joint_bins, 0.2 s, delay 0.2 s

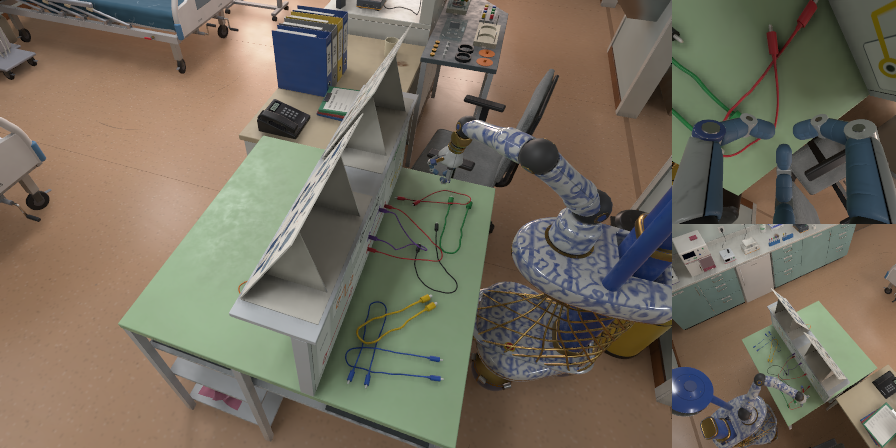R joints 148 -47 109 105 58 58 9, 535 -142 94, 19 -4 -98, 34 -94 10, 22, tips 0 -19 132, 17 10 131, -16 9 131. Torso joints 468. Base. Camera 529 1120 1185, 21 -62 -75, -95 -32 0

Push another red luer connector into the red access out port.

130 139 138 136 142 115 95 35 128 129 128 128 128 128 128 128 128 128 128 128 128
